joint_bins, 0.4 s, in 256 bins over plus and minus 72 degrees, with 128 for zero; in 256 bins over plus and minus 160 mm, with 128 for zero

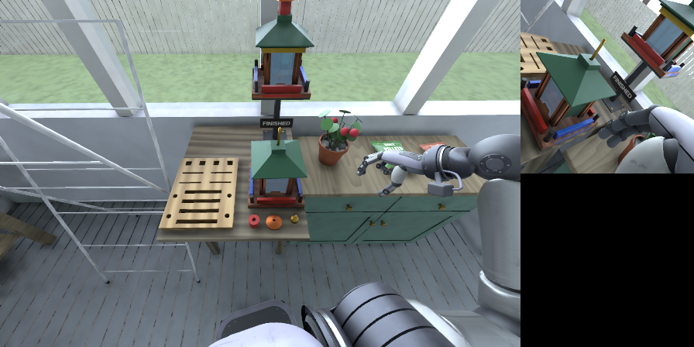R joints 146 123 75 126 -82 -93 7, 314 -353 1072, 3 23 -97, 99 14 6, 52, tips 13 7 105, 20 71 106, 5 72 105, -8 34 55. Torso joints 772. Base. Head -15 51. Camera 123 -23 1439, 61 -17 -78, -27 -96 0

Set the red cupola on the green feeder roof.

128 106 113 133 135 147 129 164 128 128 128 128 128 128 128 128 128 128 128 128 128 128 128 128 128 128
